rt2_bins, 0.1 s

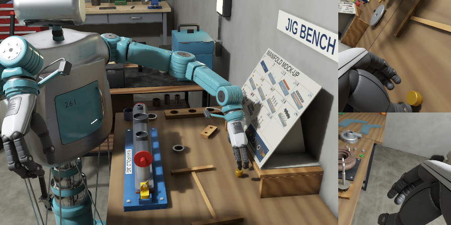R 549 -437 338, 35 13 -93, 34 -94 0, 29, tips 16 25 125, 22 69 125, 4 69 125. L 683 184 62, 13 12 -98, -66 75 0, 38, tips 15 -21 124, 22 -74 125, 4 -73 125. Base. Camera 1077 -760 713, -53 73 -43, 81 58 -1

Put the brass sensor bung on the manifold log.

0 128 128 128 128 128 128 179 128 128 128 128 128 128 128 128 128 127 128 120 128 128 128 164 128 125 128 128 130 128 128 130 128 128 128 128
